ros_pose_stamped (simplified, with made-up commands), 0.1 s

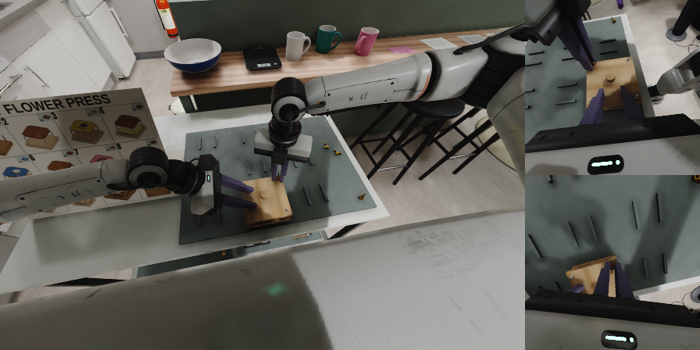R 407 -111 75, 0 0 -100, -41 -91 0, 12. L 354 -16 75, 1 -66 -75, -100 -1 0, 38. Base. Head -10 57. Camera 137 -12 527, 53 -10 -84, -18 -98 0
right_pose: {position: {x: 0.4073, y: -0.1106, z: 0.0745}, orientation: {x: 0.978, y: -0.208, z: 0.000, w: 0.001}}
right_gripper: {position: 0.0119}
left_pose: {position: {x: 0.3540, y: -0.0158, z: 0.0747}, orientation: {x: 0.663, y: -0.659, z: 0.253, w: 0.248}}
left_gripper: {position: 0.0383}
base: {forward: 0.0000, left: 0.0000, turn_left: 0.000}
head: {pan: -0.183, tilt: 1.002}

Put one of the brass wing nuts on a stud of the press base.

right_pose: {position: {x: 0.4081, y: -0.1118, z: 0.0715}, orientation: {x: 0.976, y: -0.217, z: 0.000, w: 0.001}}
right_gripper: {position: 0.0379}
left_pose: {position: {x: 0.3532, y: -0.0145, z: 0.0629}, orientation: {x: 0.668, y: -0.660, z: 0.244, w: 0.243}}
head: {pan: -0.181, tilt: 1.000}
